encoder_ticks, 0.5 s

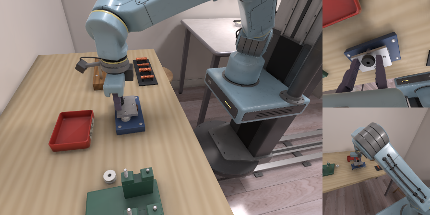R joints -47 50 -47 81 16 78 161, 614 209 66, 0 0 -100, -15 -99 0, 37. Torso joints 411. Base. Camera 609 643 384, -20 -74 -64, -97 23 4
1518,2618,1508,2967,2234,2934,3875,37,411,0,0,2048

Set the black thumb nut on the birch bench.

1581,2591,1633,2936,2142,2903,3530,16,411,0,0,2048
